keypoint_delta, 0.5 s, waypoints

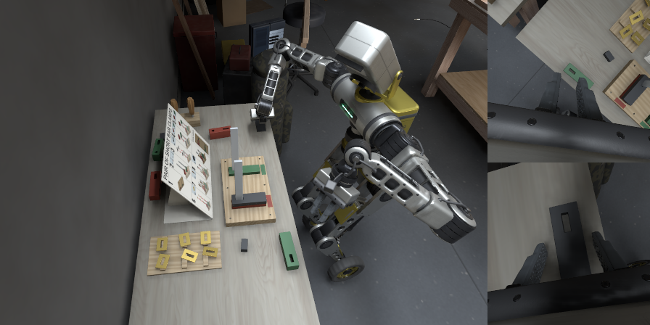R 75 1071 1285, -6 81 58, 99 0 11, 66. L 207 772 515, -34 91 -25, -59 0 81, 24. Base. Camera 1102, 0 74 68, 100 1 0

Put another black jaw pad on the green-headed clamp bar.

R500514500500500500500500500 L500500500 B500500500
